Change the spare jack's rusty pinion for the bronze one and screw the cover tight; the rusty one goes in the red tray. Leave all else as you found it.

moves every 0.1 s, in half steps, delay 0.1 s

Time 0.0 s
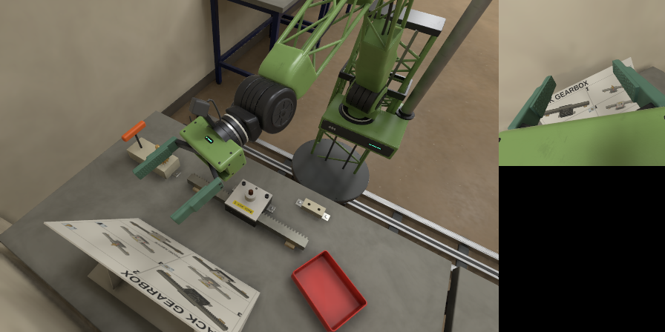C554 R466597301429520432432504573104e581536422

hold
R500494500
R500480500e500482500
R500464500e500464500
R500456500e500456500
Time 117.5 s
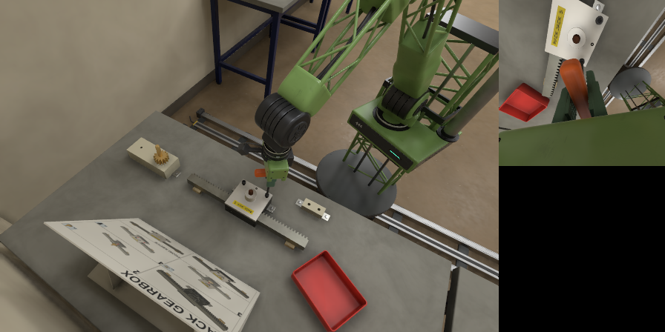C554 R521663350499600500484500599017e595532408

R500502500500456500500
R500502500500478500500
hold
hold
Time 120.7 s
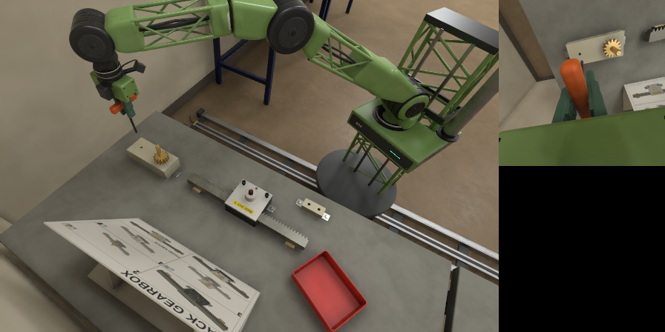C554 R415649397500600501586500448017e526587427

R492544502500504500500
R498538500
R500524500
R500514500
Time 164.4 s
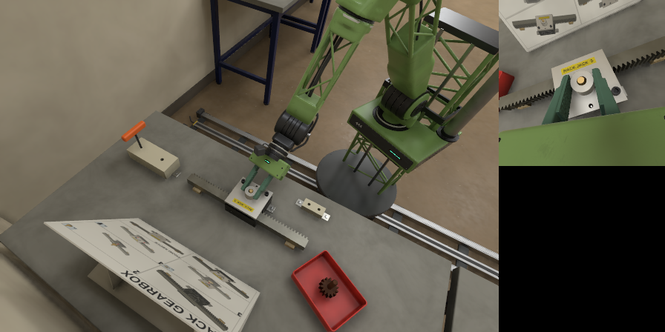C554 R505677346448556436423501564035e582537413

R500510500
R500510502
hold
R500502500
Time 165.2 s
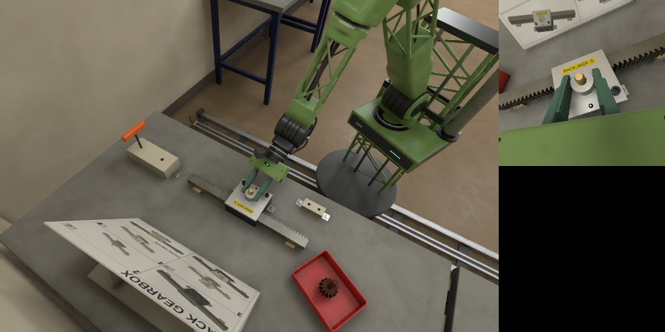C554 R505680346447556436423500564039e580539412

hold
hold
R500494500
R500482500
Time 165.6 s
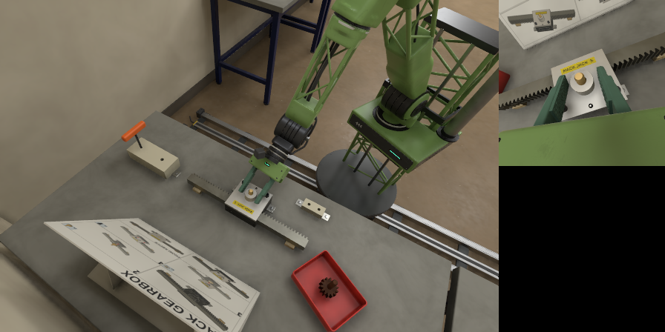C554 R505679346447556436423500564050e580539412

R500466500
R500450500
R500434500
R498422500
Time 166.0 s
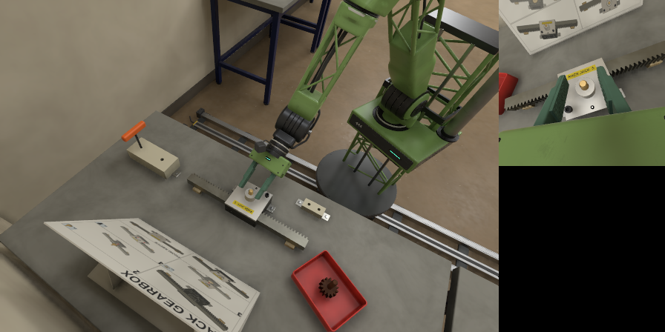C554 R505669346447556436423500564050e587533416

R492422502503494505500
R484430504505486513500
R472442503506476523520
R458454504508464533500
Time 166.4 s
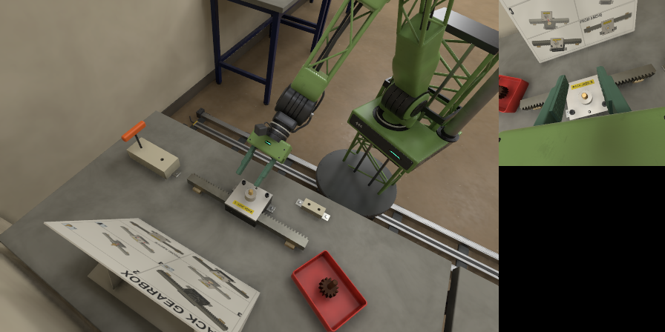C554 R502653346449553432417490555053e594527424

R444468507512452542500
R432484510515442554500
R429492513519436561500
R428500519521434563500
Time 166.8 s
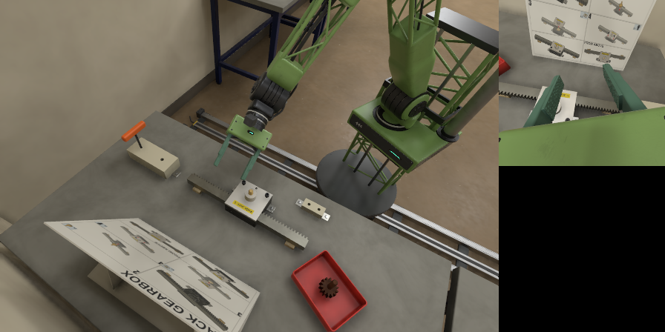C554 R490649348459545420412457521070e585530428

R432500526521432561500
R431504531524432560500
R433506536526434560500
R433508540528434557500
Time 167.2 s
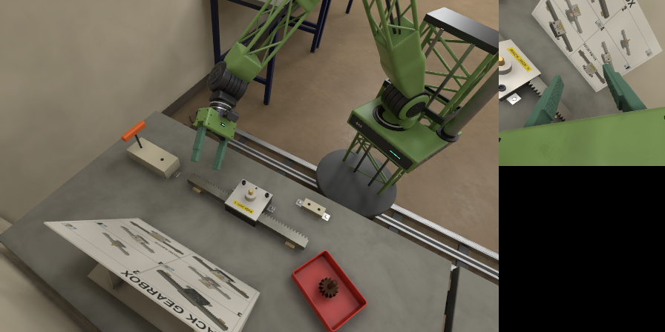C554 R473649355485547413450420465070e565542435

R431510547531436554500
R430510553533436552500
R428510560536438549500
R423514565539440544500
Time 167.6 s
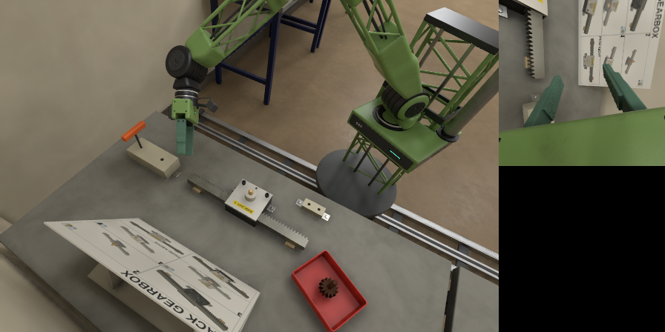C554 R459651365502563422501422437070e555549438

R422512570543440541500
R419512575546442538500
R419510577549446534500
R418510581550450529500
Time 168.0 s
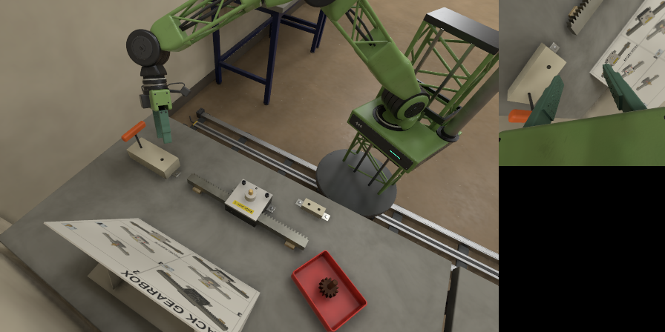C554 R439654383508589454558458430070e542563437

R424510578549458523500
R432506569545466518500
R445504556538472514500
R457504545531480509500
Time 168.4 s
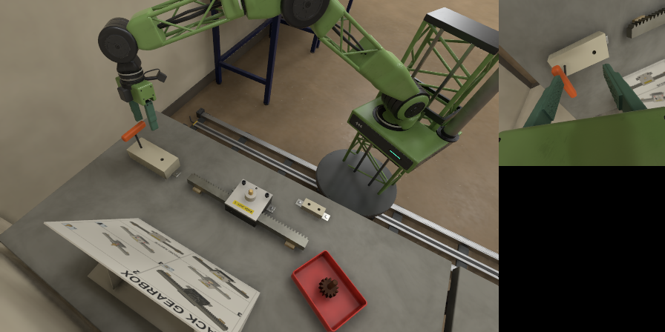C554 R424655399503599487580490441070e533574434

R469502532524486505500
R480502519515492505500
R490504511509496502500
hold
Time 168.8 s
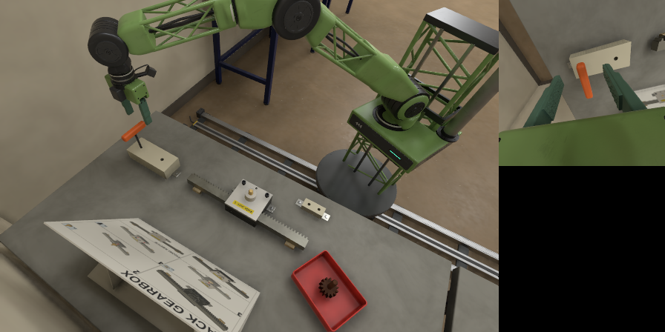C554 R419655405500600500585500447070e530579433

hold
hold
R500498498
hold
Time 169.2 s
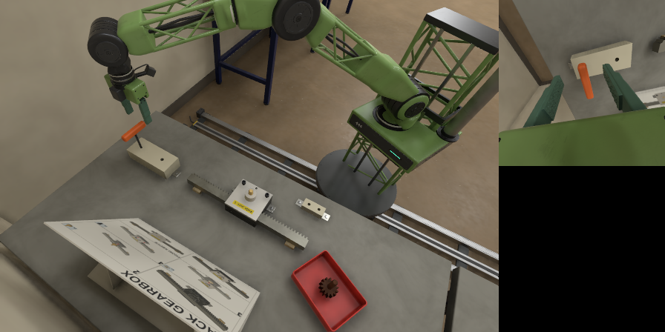C554 R419655405501600500585500447070e530579432

hold
hold
R496508493500500500464
R490520486
R483538473
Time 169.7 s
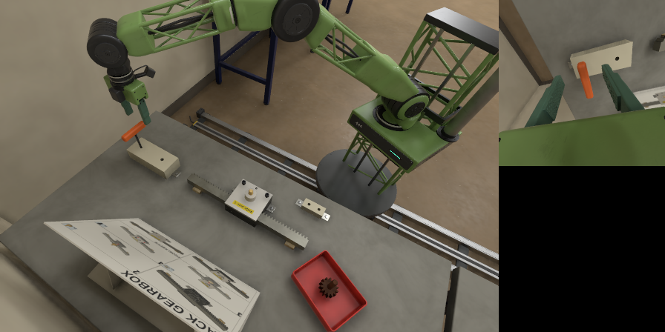C554 R418657403500600500585500447056e529581431

R480548468502502500500
R483554471
R490552482
R494548491
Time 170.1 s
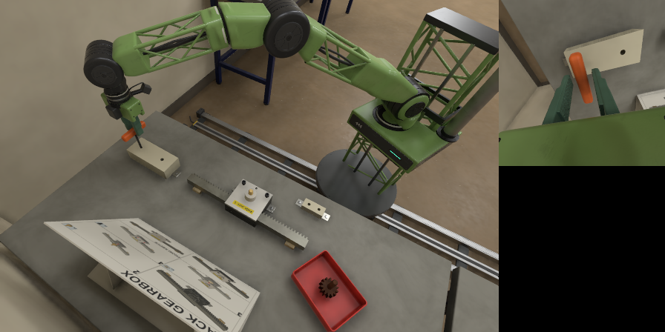C554 R414668397501600501584500446034e524590427

R497548497
R500536500
R500522500
hold
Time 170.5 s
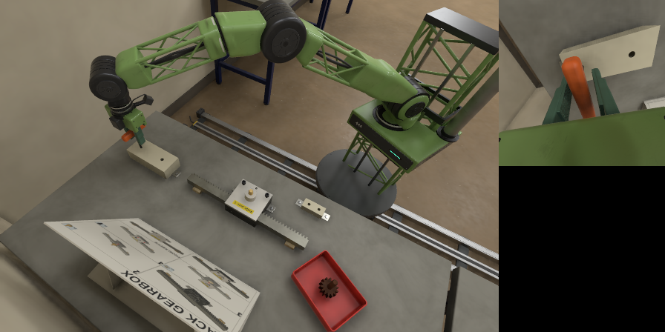C554 R414676397501600501584500446034e523592427

R500504500
R500500500500500502466
hold
R500498500500500500500
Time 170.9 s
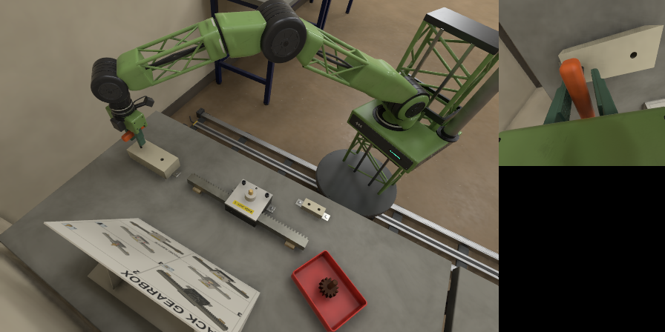C554 R414676397500600501584501446021e524592426

hold
hold
hold
hold
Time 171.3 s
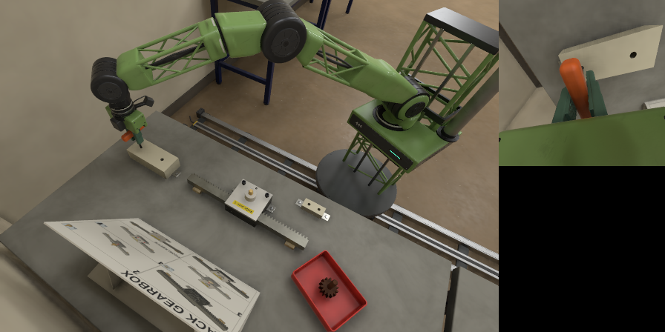C554 R414676397500600501584500446017e523592427

hold
R500490500
R500476500
R500456500
R500440500
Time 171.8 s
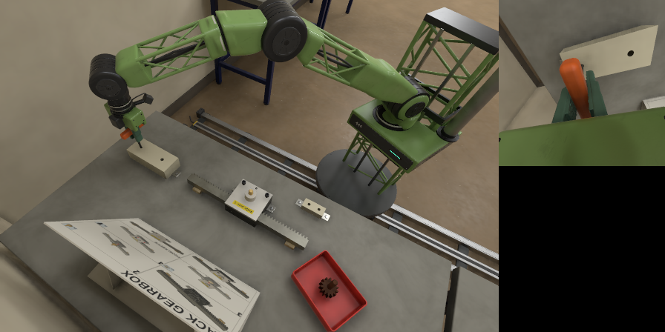C554 R414671397500600501584500446017e524591427

R504430499500498500500
R508430498500494500500
R517434494500486500500
R528442489500476500500
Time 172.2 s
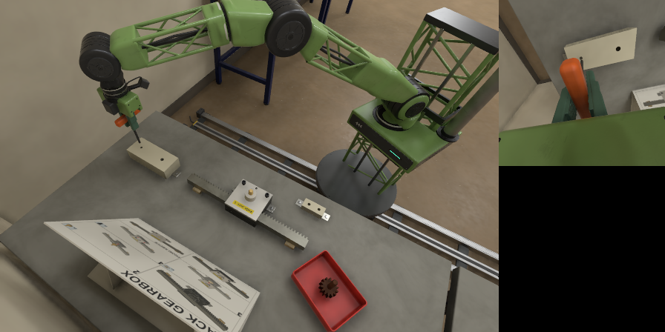C554 R416656396500600501587501451017e527586427

R551454480500460498500
R571466471500444498500
R592478462500428500500
R605490457500416500500
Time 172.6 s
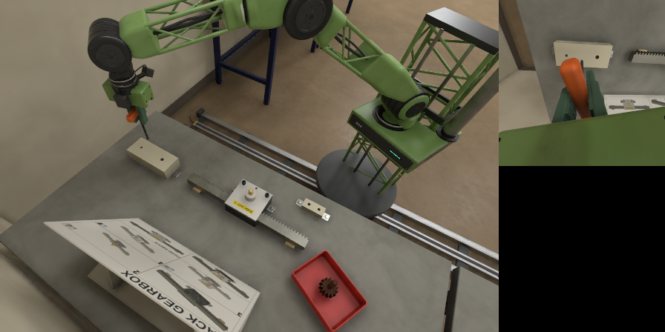C554 R431649390500600501600500491017e540569425

R609496456500412498500
R609496456500412498500
R609494456500412498500
R611494455500412498500
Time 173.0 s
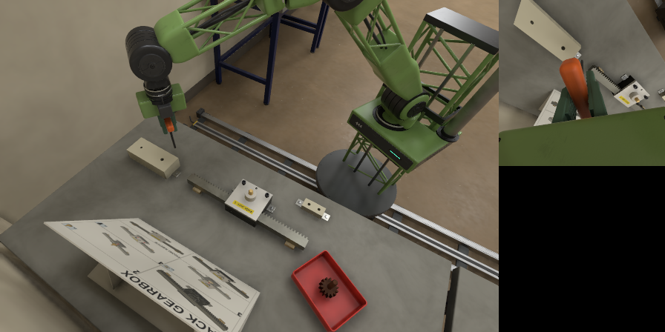C554 R452648382500600500588500548017e553556423

R611498455500412498500
R609496458500412498500
R607494456500412500500
R605496457500414500500
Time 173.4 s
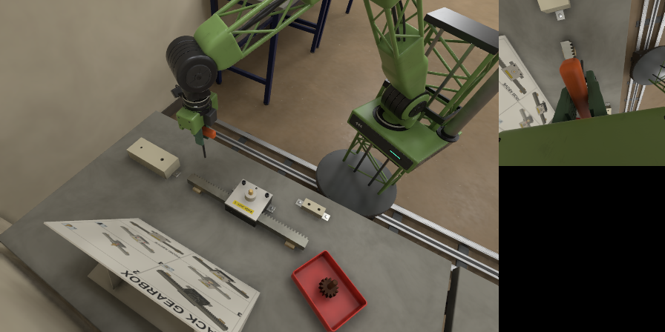C554 R479648371500600500530500595017e574540419

R601498460500418498500
R592502464500426498500
R573508470500442498500
R550512478500458498500
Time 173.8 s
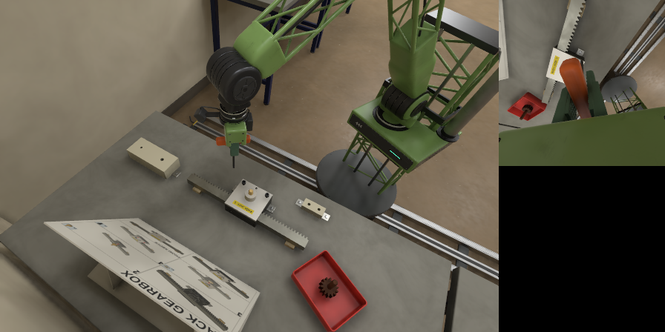C554 R499648363500600500476500597017e587533417

R530516487500474498500
R515516494500488500500
R506512499500496500500
R501508498500498500500
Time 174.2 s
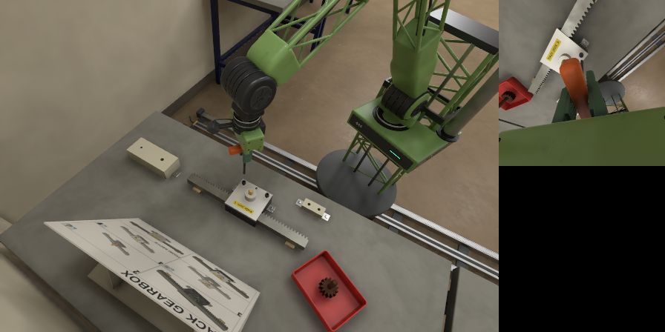C554 R503652361500600500464500593017e588532416

hold
hold
hold
R500500500
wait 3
R500510500
R500522500
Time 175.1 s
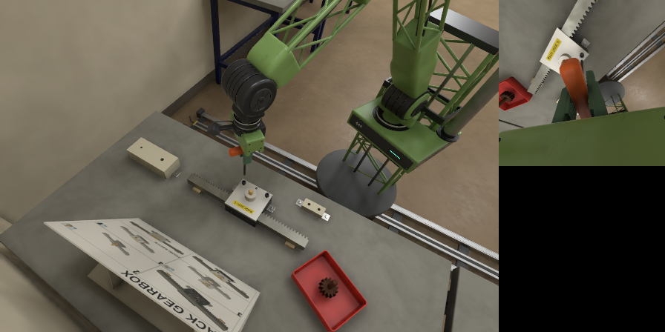C554 R503652361500600500463500593017e588532415

R500534500
R500538500499500502500
R500532500
R500524500
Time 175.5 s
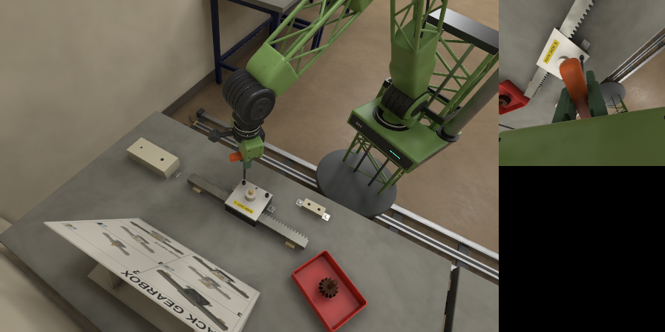C554 R503660361499600500463500593017e586534414

R500518500
R500514500
R500508500
hold
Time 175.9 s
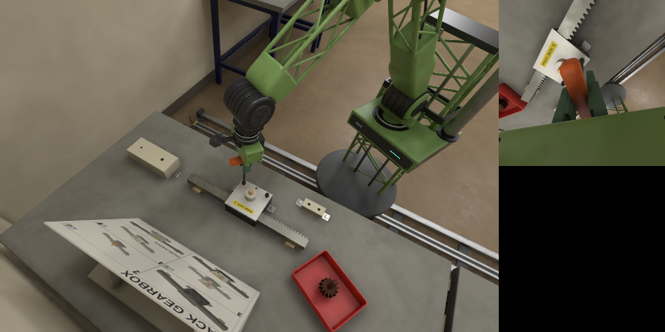C554 R504663361499600500463500593017e585535413

hold
R500504500500534500500
R500504500500568500500
R500502500500578498500
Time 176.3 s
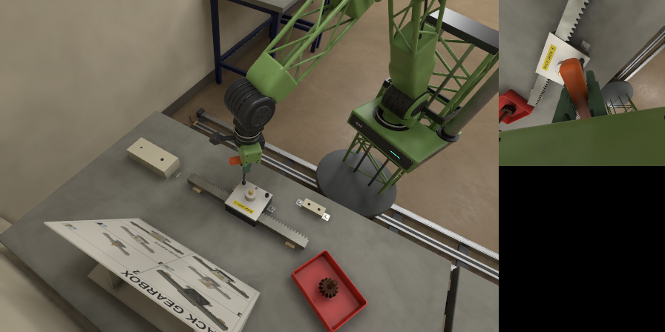C554 R504663361499600500488500599017e585535413

R498502500500580498500
R498504500500580500500
R500504500502580500500
R500504500502580500500
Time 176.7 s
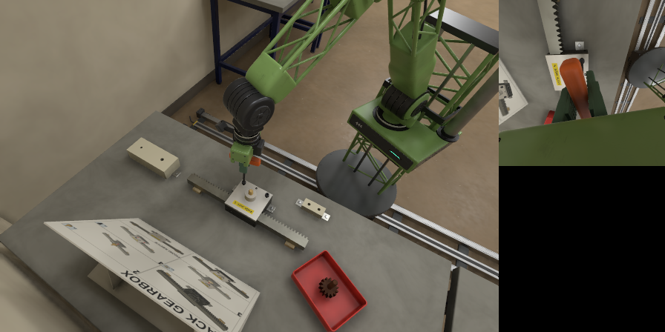C554 R503663361499600500546500589017e585535413

R500504500500580500500
R500504500500580500500
R498504500500580500500
R498504500500580500500
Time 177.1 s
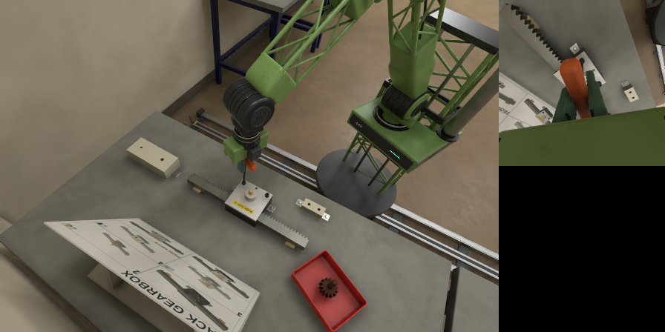C554 R503663361500600500588500547017e584536413

R498502500500582500500
R500502500502582500500
R500502500500572500500
R500502502500558500500
